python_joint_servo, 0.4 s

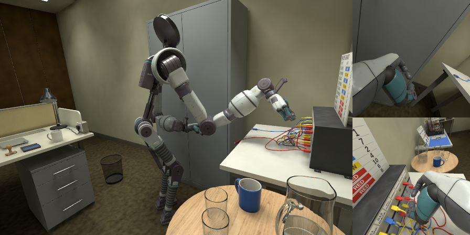R joints 45 8 30 106 -47 -101 106, 597 -678 967, 49 -45 -75, -79 -60 -16, 4, tips 24 41 133, 27 76 135, 8 54 92. L joints 19 21 -80 117 -64 -87 154, 346 -118 756, 68 -54 -49, -61 -79 1, 5, tips 24 -40 133, 26 -77 135, 8 -54 93. Torso joints 493. Base. Camera -305 -1346 1251, 30 92 -24, 94 -33 -7
right.servo_j([0.788, 0.131, 0.523, 1.850, -0.829, -1.758, 1.855])
right.gripper.move(0.004)
right.move_thumb(0.024, 0.041, 0.133)
right.move_index(0.027, 0.076, 0.135)
right.move_middle(0.008, 0.054, 0.092)
left.servo_j([0.337, 0.373, -1.401, 2.041, -1.125, -1.513, 2.689])
left.gripper.move(0.005)
left.move_thumb(0.024, -0.040, 0.133)
left.move_index(0.026, -0.077, 0.135)
left.move_middle(0.008, -0.054, 0.093)
torso.move(0.493)
base.move(0.000, 0.000, 0.000)

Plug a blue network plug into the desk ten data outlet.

right.servo_j([0.594, 0.116, 0.473, 2.096, -0.555, -1.678, 1.633])
right.gripper.move(0.007)
right.move_thumb(0.024, 0.039, 0.133)
right.move_index(0.026, 0.078, 0.135)
right.move_middle(0.008, 0.054, 0.093)
left.move_index(0.026, -0.077, 0.136)
left.move_middle(0.008, -0.054, 0.092)
